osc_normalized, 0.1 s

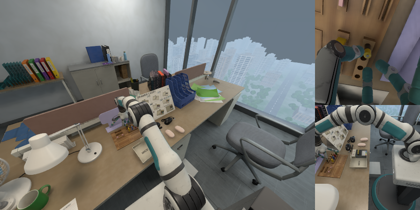R 755 35 830, 0 0 -100, 83 -55 0, 28, tips 0 -22 146, 113 -36 129, 13 18 147, -13 18 147, -113 -36 129. Base. Camera 18 142 1550, 68 -42 -60, -52 -85 0

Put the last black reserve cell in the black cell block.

[0.000, 0.002, -0.010, 0.000, 0.000, 0.000, 0.64, 0.000, 0.000, 0.000, 0.000, 0.000, 0.000, 0.000, 0.000, 0.000, 0.000, 0.000, 0.000, 0.000, 0.000, 0.000, 0.000, 0.000, 0.000]
